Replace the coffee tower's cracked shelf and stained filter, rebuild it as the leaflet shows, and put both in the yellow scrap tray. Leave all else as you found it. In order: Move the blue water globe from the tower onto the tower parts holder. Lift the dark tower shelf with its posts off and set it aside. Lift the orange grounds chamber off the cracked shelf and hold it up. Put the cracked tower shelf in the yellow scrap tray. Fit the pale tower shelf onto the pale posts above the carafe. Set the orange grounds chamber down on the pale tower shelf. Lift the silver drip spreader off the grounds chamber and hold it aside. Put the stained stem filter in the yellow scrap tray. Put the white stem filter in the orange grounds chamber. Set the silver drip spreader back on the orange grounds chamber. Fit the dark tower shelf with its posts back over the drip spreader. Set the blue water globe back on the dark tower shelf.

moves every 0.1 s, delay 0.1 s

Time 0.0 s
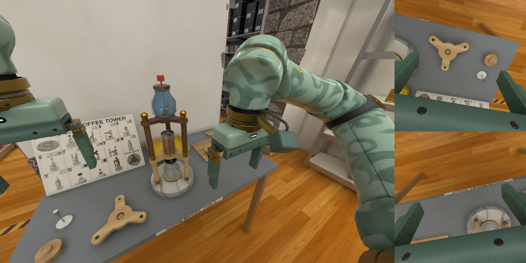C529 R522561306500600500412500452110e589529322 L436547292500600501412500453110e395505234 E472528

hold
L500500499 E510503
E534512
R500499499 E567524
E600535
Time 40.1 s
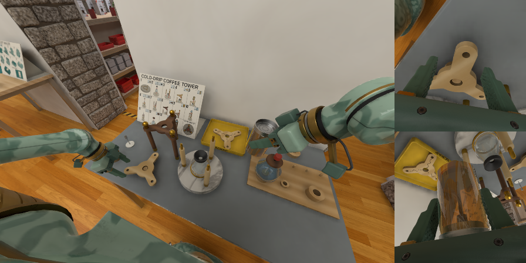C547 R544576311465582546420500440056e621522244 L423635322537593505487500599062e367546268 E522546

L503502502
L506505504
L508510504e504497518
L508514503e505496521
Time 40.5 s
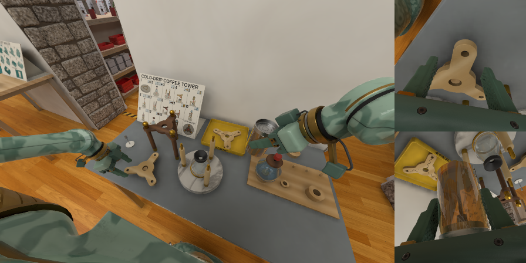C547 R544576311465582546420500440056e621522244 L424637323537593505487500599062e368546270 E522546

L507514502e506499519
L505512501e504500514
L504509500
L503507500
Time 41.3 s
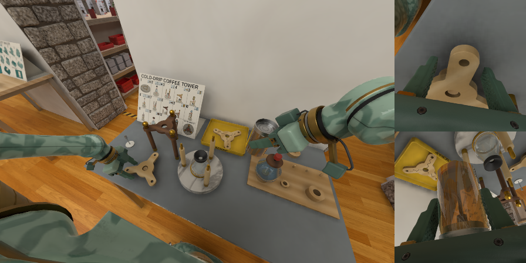C547 R544576311465582546420500440056e621522244 L428644324537593505487500599062e371546280 E522546

L500499500500500500460
L500499500500500500473
hold
L500497500
L500492500
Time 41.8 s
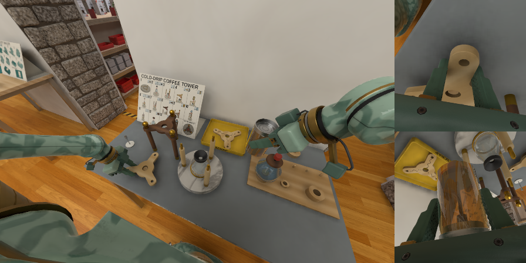C547 R544576311465582546420500440056e621522244 L428644324537593505487500599033e371546280 E522546

L500483499
L501473499500501500500
L502463500500503499500
L503454500500505499500
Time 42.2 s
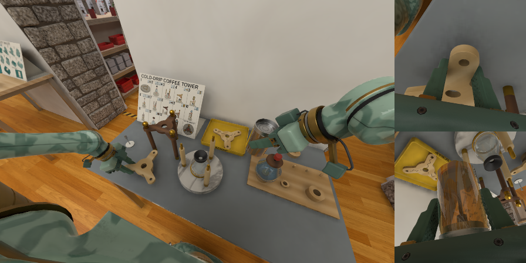C547 R544576311465582545420500440056e622522244 L428637324537593505488500599033e369544276 E522546

L505449500500506500500
L508448501499507500500
L512449502499508499500
L517450502499508499500
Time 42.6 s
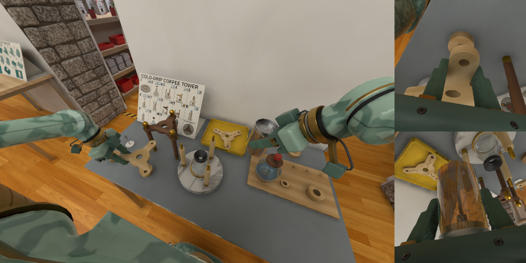C547 R544576311465582546420500440056e622522244 L430616324537593502496499600033e367542269 E522546

L524454503500507500500
L532462505500507500500
L540475506499507499500
L546486507499507499500
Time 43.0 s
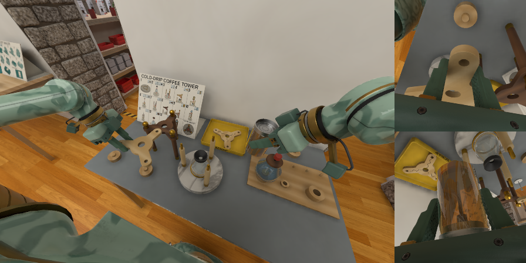C546 R544576311466582546420500440056e622522244 L439597325537593498507499600033e369541274 E522546

L550494507500507499500
L553497506501507499500
L553497505501506499500e530497545
L553498502500504499500e535496543
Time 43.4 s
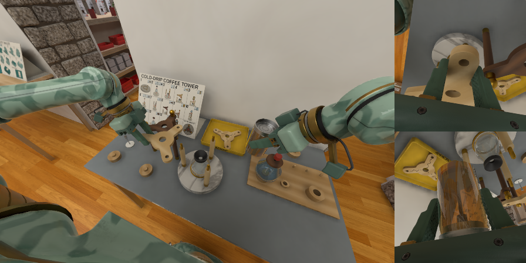C547 R544576311466582546420500440056e621522244 L460593328536593494518500598033e378542294 E522546

L551500500
L549502497
L542505497
L531510497
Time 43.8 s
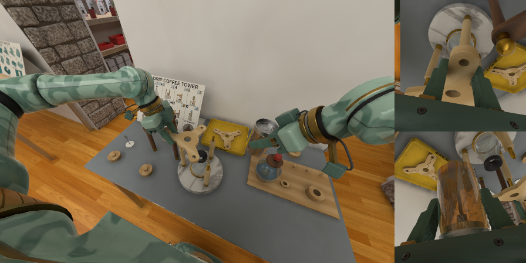C547 R544576311466582545420500440056e621522244 L482593329536593492521500598033e393541311 E522546

L519513498
L508511499
L502507499
hold
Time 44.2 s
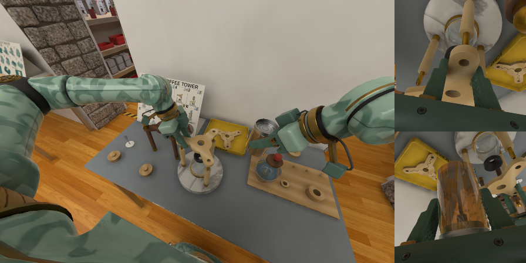C547 R544576311465582545420500440056e621522244 L491598328537593492521500598033e401543316 E522546

hold
hold
L500504500
L500509500500501500500
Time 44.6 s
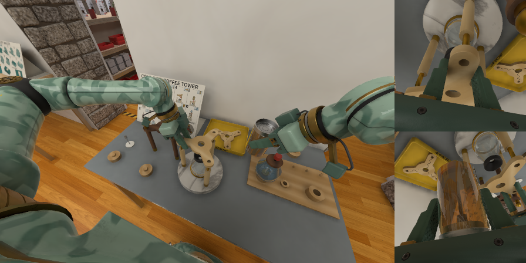C547 R544576311465582546420500440056e621522244 L491599328537593492521500598033e401544316 E522546

L500512499
L499513499
L499513499
L500512499
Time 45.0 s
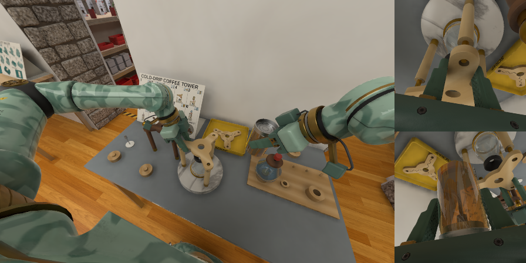C547 R544576311465582545420500440056e621522244 L491604328537593492522500598033e401546317 E522546

L500511499
L499509500
hold
hold
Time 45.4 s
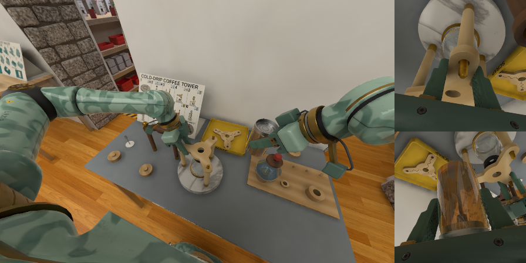C547 R544576311465582546420500440056e621522244 L491609328537593492522500598033e401548317 E522546

L500501499
hold
L500502499500500500519
hold
hold
